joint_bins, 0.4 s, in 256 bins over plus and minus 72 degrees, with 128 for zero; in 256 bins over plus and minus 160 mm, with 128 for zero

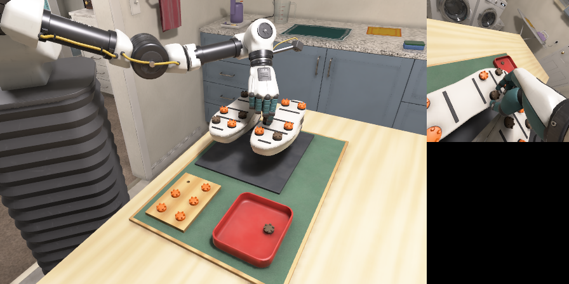R joints 56 -8 37 -40 -105 106, 594 -256 1016, 0 0 -100, -26 -97 0, 16, tips 15 25 124, 15 69 125, 6 43 74, -10 40 66, -22 39 60. Torso joints 453. Base. Camera 258 -942 1445, 21 80 -56, 96 -27 -4

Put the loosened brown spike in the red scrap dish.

133 128 118 131 127 138 43 128 128 128 128 128 128 128 128 128 128 128 128 128 128 128 128 128 128 128
